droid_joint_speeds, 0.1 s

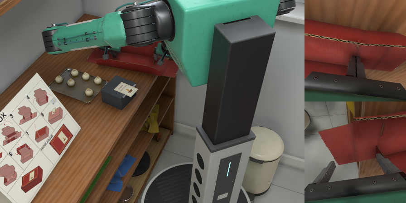R joints 54 18 -100 100 27 -88 129, 487 -28 856, 42 -17 -89, 57 82 11, 110. L joints 58 39 -93 81 60 -40 15, 650 201 837, 34 -25 -91, 60 80 0, 1. Torso joints 805. Base. Camera -883 567 1999, 68 -25 -69, -35 -94 -1

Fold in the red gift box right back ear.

[0.03, -0.42, 0.10, -0.67, 0.15, -0.11, -0.23, 0.00, 0.00, 0.00, 0.00, 0.00, 0.00, 0.00, 0.00, 1.00, 0.000, 0.000, 0.000, 0.00]
